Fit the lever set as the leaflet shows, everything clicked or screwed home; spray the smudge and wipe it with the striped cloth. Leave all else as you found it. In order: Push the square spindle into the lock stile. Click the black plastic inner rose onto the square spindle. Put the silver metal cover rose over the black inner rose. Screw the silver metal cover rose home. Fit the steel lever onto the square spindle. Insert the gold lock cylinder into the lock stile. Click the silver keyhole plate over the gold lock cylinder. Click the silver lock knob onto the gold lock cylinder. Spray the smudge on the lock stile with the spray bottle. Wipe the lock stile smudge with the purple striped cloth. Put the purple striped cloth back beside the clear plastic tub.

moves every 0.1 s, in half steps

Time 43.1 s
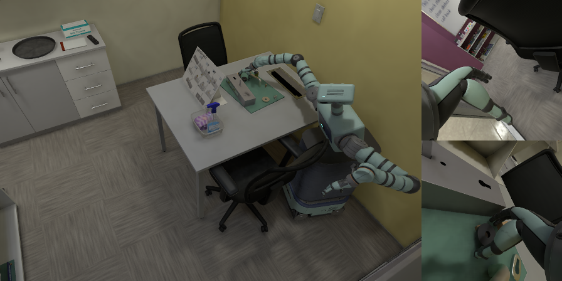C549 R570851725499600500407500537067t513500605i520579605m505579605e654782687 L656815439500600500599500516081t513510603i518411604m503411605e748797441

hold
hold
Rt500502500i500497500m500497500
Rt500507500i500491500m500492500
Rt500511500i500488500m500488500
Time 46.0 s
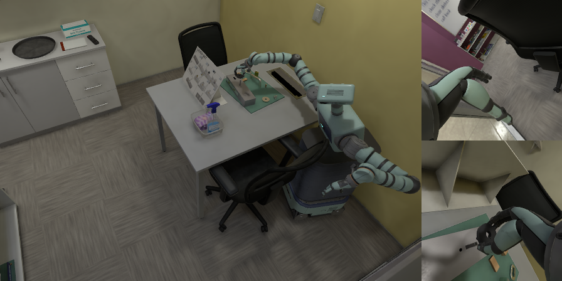C549 R554820690499600500417499555040t513512604i520564605m505564605e649781685 L656815439500600500599500516081t513510603i518411604m503411605e748797441

R496522482500502500500
R500514496
R502504499
Rt500513498
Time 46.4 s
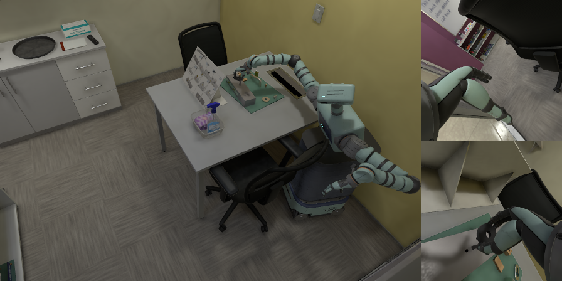C549 R553823689499600500417499556040t513512604i520564605m505564605e648782685 L656815439500600500599500516081t513510603i518411604m503411605e748797441

hold
hold
hold
hold
R508502503498498501500
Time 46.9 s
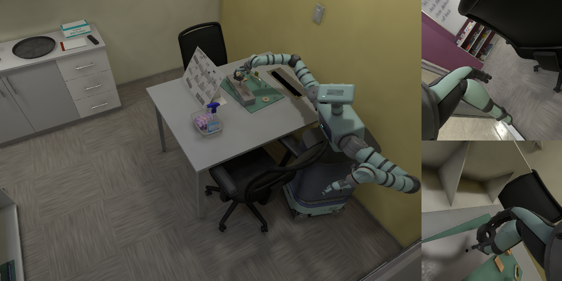C549 R553823689499600500417499556039t513512604i520564605m505564605e648782685 L656815439500600500599500516081t513510603i518411604m503411605e748797441

R515508504498494501500
R518508505500492500500
R518508505500494500500
R512510503500496500500
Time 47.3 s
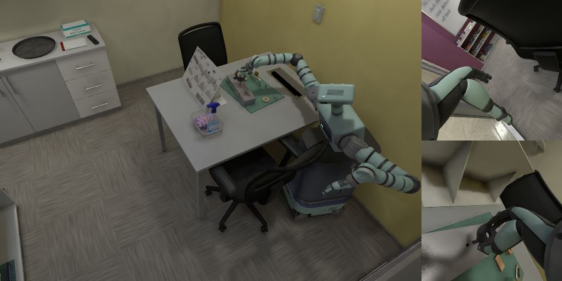C549 R557826690499600499415499552039t513512604i520564605m505564605e652780686 L656815439500600500599500516081t513510603i518411604m503411605e748797441

R507512501
R504510500500498500500
R503506501
hold
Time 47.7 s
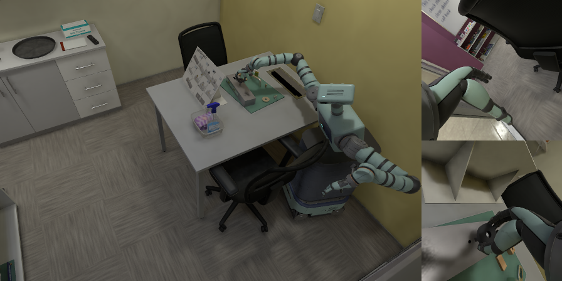C549 R557829690499600500414499550039t513512604i520564605m505564605e653779686 L656815439500600500599500516081t513510603i518411604m503411605e748797441

hold
hold
R502512499
R502528499
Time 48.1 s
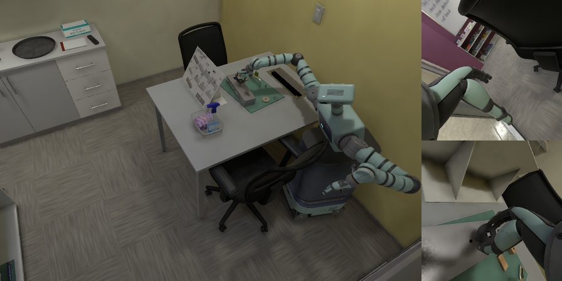C549 R557830690499600500414499551039t513512604i520564605m505564605e652780686 L656815439500600500599500516081t513510603i518411604m503411605e748797441

R502530499
R503528501
R502522499
R502514499
